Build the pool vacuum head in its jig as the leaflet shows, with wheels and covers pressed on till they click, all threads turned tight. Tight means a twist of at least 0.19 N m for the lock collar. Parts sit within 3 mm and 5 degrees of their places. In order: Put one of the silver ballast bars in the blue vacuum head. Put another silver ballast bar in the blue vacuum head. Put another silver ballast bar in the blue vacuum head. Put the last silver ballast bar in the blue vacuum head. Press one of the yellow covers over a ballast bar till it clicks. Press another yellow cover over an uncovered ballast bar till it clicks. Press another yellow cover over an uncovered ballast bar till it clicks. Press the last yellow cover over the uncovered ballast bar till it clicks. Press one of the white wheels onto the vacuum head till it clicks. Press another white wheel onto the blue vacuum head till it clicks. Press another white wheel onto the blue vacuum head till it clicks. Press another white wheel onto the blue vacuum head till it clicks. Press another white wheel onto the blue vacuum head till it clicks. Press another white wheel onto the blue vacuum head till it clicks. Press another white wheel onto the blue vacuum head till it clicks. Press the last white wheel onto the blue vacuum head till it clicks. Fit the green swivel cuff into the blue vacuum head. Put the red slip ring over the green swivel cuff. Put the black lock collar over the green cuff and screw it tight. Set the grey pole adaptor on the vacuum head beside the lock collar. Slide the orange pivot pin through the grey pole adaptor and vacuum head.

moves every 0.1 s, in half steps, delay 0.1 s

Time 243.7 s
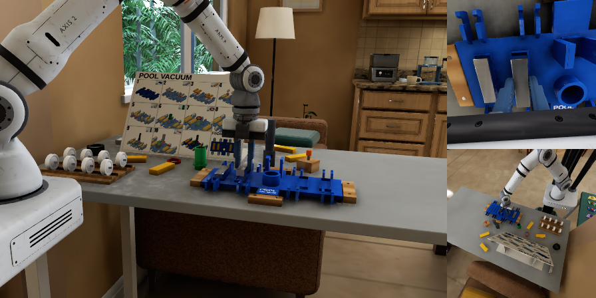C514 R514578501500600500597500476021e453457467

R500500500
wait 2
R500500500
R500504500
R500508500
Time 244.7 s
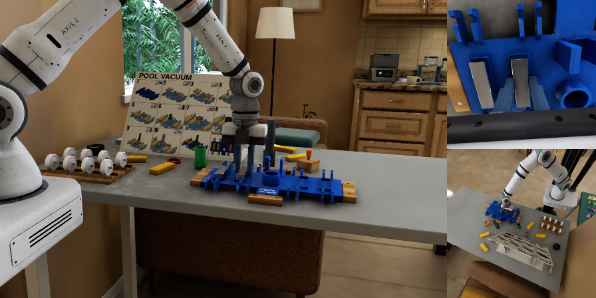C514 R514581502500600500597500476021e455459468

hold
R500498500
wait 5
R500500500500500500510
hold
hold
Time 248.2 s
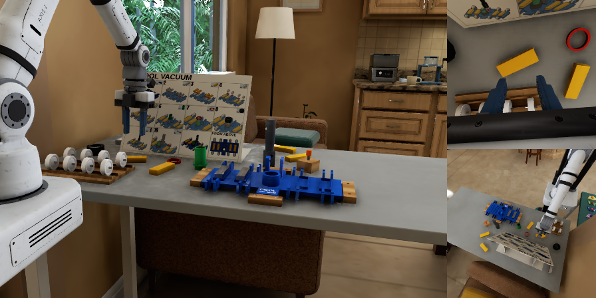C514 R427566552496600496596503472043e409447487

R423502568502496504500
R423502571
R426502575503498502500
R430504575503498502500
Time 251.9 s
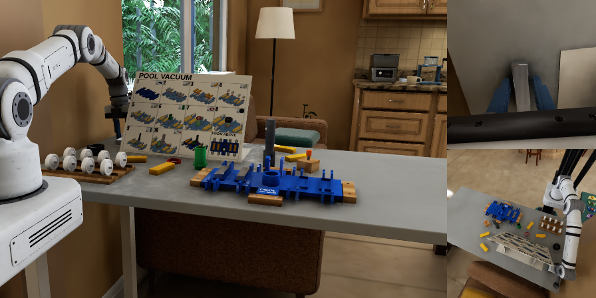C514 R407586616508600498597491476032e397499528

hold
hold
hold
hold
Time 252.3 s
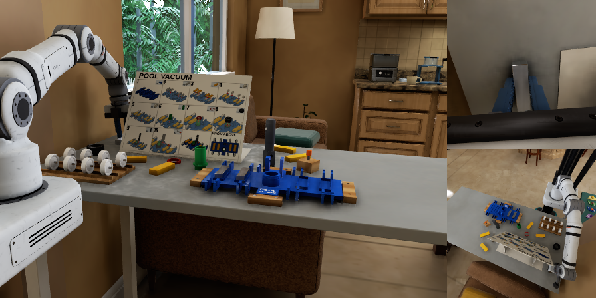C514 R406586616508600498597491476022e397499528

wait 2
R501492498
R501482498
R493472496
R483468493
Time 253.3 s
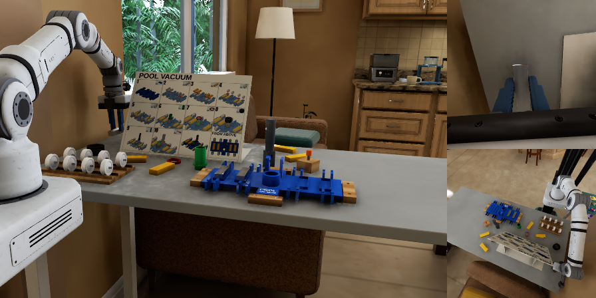C514 R400576612505600498597495474022e395491525

R472458453500506507500
R478458450499506506500
R492460447499506506500
R506464443499506506500
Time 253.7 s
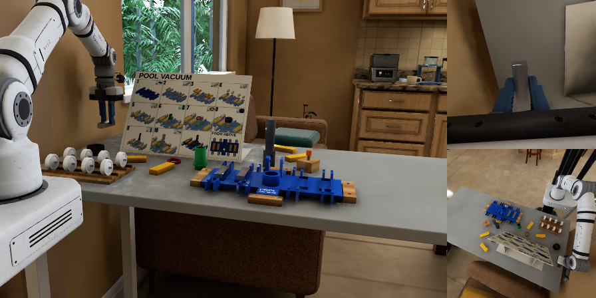C514 R395567601500600499595499470021e393473515

R516466442500506504500
R522468443500506504500
R529470443
R536474442498504503500
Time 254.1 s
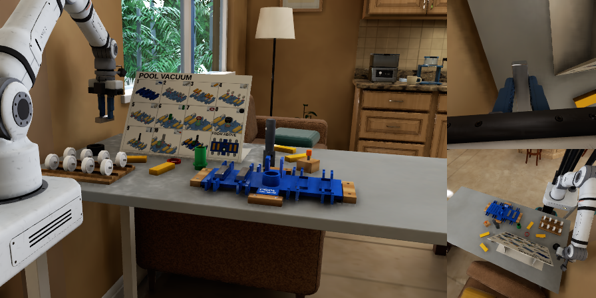C514 R399561589497600499594503466022e396461506

R550472434498504503500
R566472427499504502500
R577472425499504502500
R579476426497504501500
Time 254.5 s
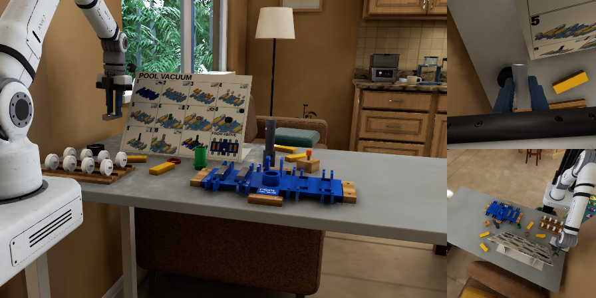C514 R413555574495600499593504463021e402451494

R581480429498504499500
R585484431498504499500
R588486433
R590488434
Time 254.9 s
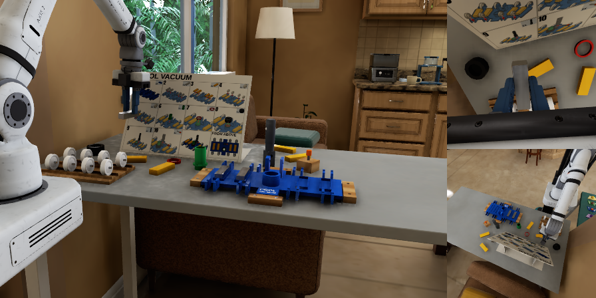C514 R431552560495600498592504461021e409445484

R590488437498502499500
R592490438
R594492439
R595494442498500496500
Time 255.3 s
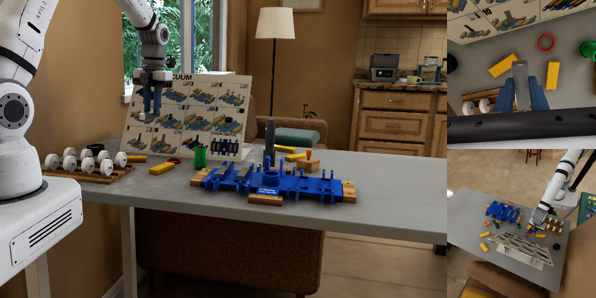C514 R450550546495600498591504460021e416443477

R595496442
R594498444
R597498446
R597500446499498497500
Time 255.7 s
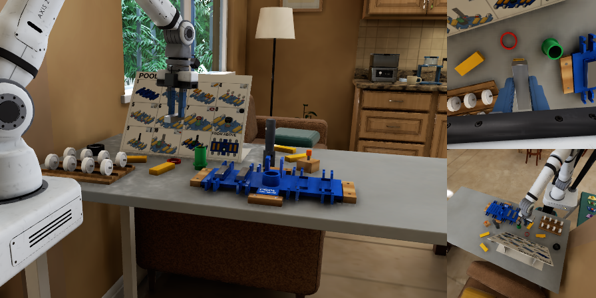C514 R468550536496600497591503460021e422443474

R597502446
R599502447
R599504449499498497500
R597506450
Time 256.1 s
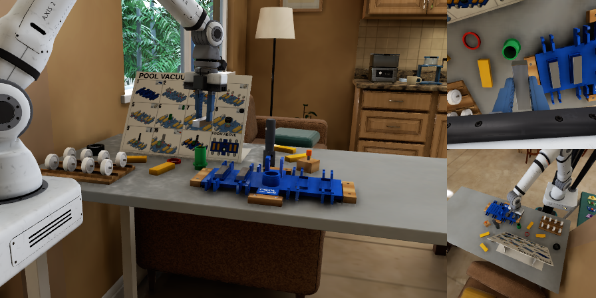C514 R492551523497600497592501461021e433446470

R597508450499498497500
R598508451499498497500
R598512451499496497500
R597512453499496497500
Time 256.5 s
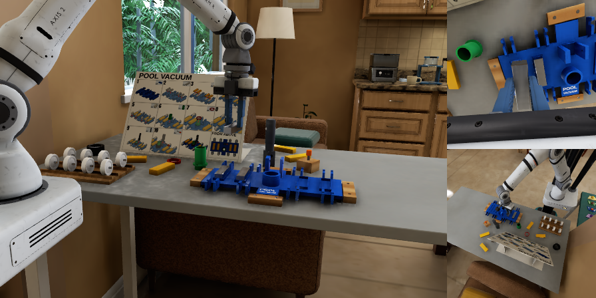C514 R513553513498600496593500463021e445452468

R599514454499496497500
R601518455499496497500
R598522456501496498500
R597522457501494498500
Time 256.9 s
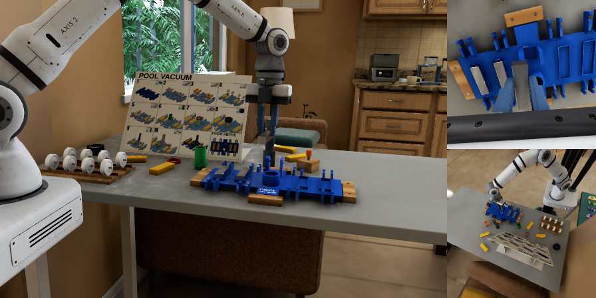C514 R534557503499600496594499466021e458461466

R599526458502494497500
R598532460501494498500
R594538463503492499500
R589546467503490499500
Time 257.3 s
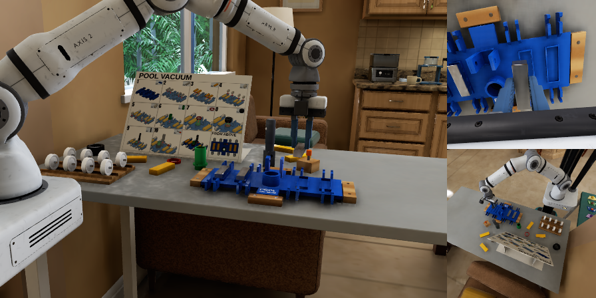C514 R555564495500600498596500471021e472476464

R571558474503490499500
R550566483503492499500
R526554492
R508532498
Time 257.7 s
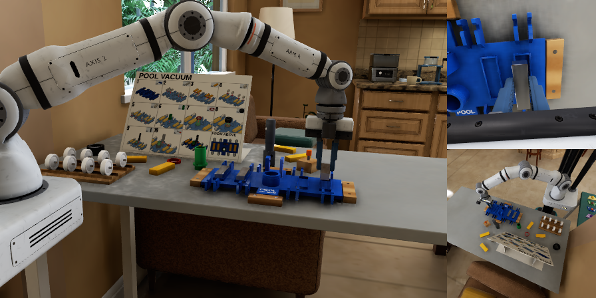C514 R566576490500600500597500476021e480490462

R500512500500500500500
hold
hold
R497498501
hold
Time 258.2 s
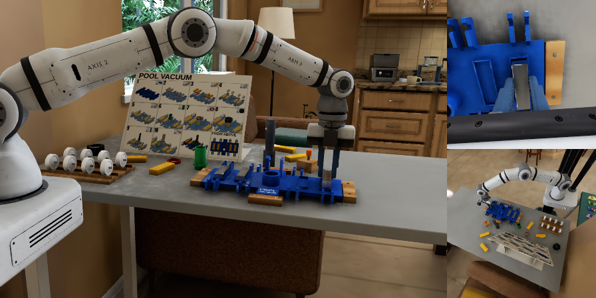C514 R566579490500600500597500476021e481493462

hold
R500502500
R500506500
R499508502
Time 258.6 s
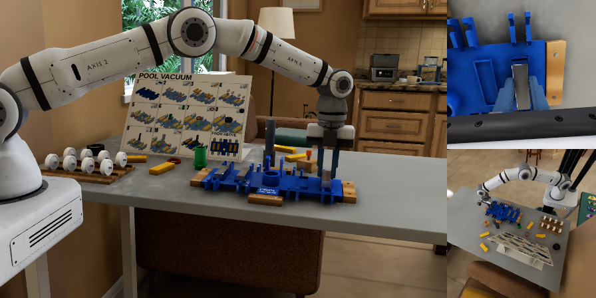C514 R566579490500600500597500476021e481494463

R497508501
R498508499
R500508500
R500506500
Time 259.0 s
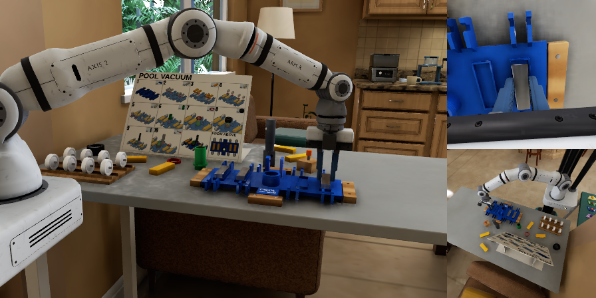C514 R566581491500600500597500476021e482494463

hold
hold
hold
R501502498
R501500498
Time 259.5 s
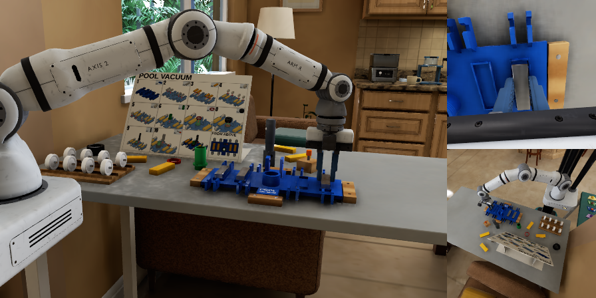C514 R566581491500600499597500476021e482494463

hold
R500500496
hold
R501502498
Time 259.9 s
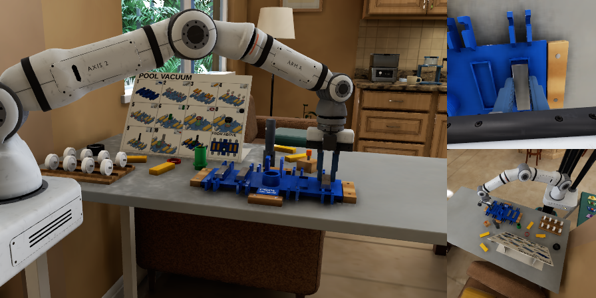C514 R566581490500600500597500476021e482494463

R500502500
hold
hold
R500498500500500500500
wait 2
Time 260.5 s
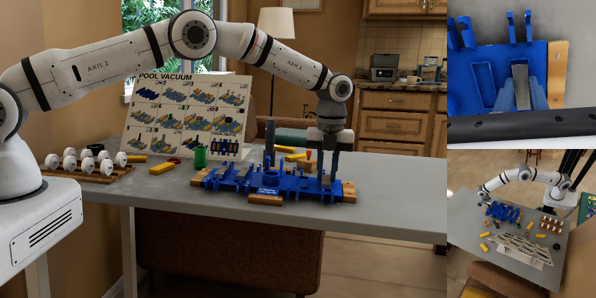C514 R566581490500600499597500476021e482494463

hold
R500500500500500500510
hold
hold
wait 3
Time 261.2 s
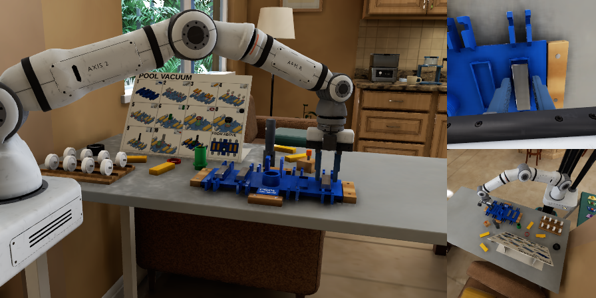C514 R566581490500600499597500476031e482494463

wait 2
R500496500
R500484500e500486500
R500468500e500468500
R500454500e500456500
R500452500e500454500
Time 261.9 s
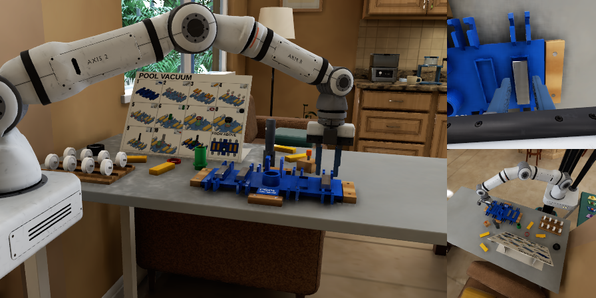C514 R566575490500600499597500476031e482489463

R500458500e500456500
R500468500e501464498
hold
hold
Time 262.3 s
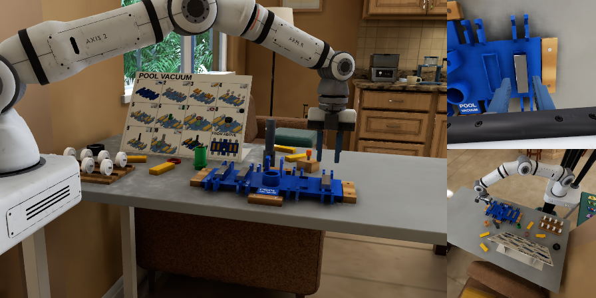C514 R566568490500600499597500476031e482482463

hold
hold
hold
R481498493
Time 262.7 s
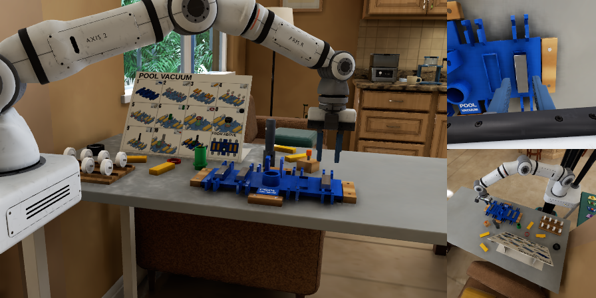C514 R566568490500600499597500476031e482482463

R460500486
R433498477
R413498470
R403498468
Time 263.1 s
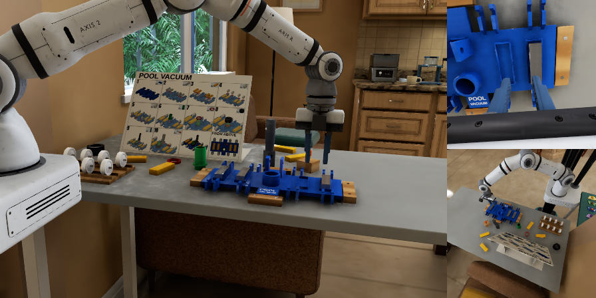C514 R553569486500600499597500476031e475466460

R401498467
R401500467
R399500466
R399498466
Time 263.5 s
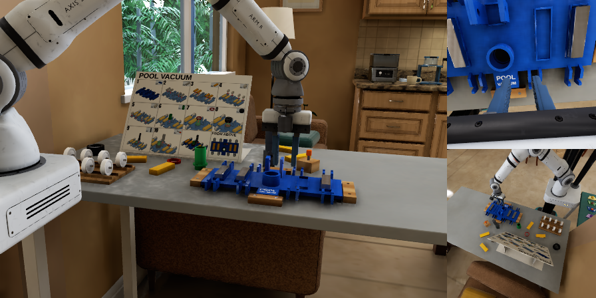C514 R532569479500600499597499476031e464450457

R399498466
R401500467
R401500467
R401500467
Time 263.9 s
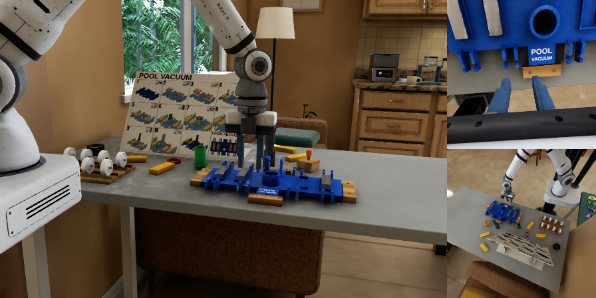C514 R513569473500600499597500476031e455441454

R401500467
R403500468
R406500470
R424500476
